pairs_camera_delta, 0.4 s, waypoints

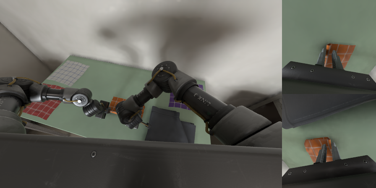R -21 173 702, 9 22 97, -25 95 -19, 17. L -240 121 734, 9 21 97, 25 -95 19, 20. Base. Head 3 58. Camera 1515, 0 -53 -85

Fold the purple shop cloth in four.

R: position x=+13 y=+7 z=-10 rotation rx=-1.3 ry=-0.5 rz=+0.2 grip=+5 | L: position x=-17 y=+0 z=-7 rotation rx=-1.3 ry=-0.5 rz=+0.3 grip=+1 | base forward=+0 left=+0 turn_left=+0.0 | head pan=-0.2 tilt=+0.0
